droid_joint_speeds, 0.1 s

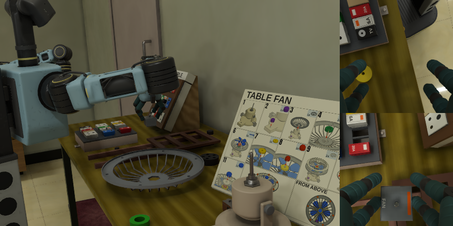R joints 104 52 -99 117 101 -61 86, 456 -80 129, 17 42 -89, 92 -39 0, 36, tips 19 -26 131, 19 26 131, -19 28 131, -19 -28 131. L joints 131 94 -114 134 116 -101 15, 293 286 150, -13 -22 -97, -87 50 0, 78, tips 19 47 131, 19 -47 131, -19 -47 131, -19 47 131. Torso joints 598. Base. Camera -400 -1302 481, 60 77 -23, 78 -63 -6

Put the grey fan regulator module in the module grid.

[-0.13, -0.80, 0.12, -0.28, -0.15, 0.14, 0.38, 0.68, 0.000, 0.000, 0.000, 0.000, 0.000, 0.000, 0.000, 0.000, 0.000, 0.000, 0.000, 0.000, 0.00, 0.00, 0.00, 0.00, 0.00, 0.00, 0.00, 0.30, 0.000, 0.000, 0.000, 0.000, 0.000, 0.000, 0.000, 0.000, 0.000, 0.000, 0.000, 0.000, 0.000, 0.000, 0.000, 0.00]
